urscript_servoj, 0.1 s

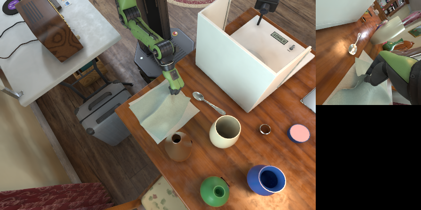R joints 16 15 86 -65 -5, 579 -316 53, 0 -30 -95, 100 -1 1, 0, tips 13 36 124, 18 46 124, 6 45 63, -10 43 56. Torso joints 741. Camera 950 -541 983, -37 12 -92, 61 78 -14
servoj([0.2853, 0.2652, 1.5042, -1.1280, -0.0844])
rq_move(255)
set_thumb([0.013, 0.036, 0.124])
set_index([0.018, 0.046, 0.124])
set_middle([0.006, 0.045, 0.063])
set_ring([-0.010, 0.043, 0.056])
set_torso([0.741])

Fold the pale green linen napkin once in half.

servoj([0.2960, 0.2762, 1.5241, -1.1625, -0.0698])
set_thumb([0.021, 0.075, 0.104])
set_index([0.026, 0.011, 0.100])
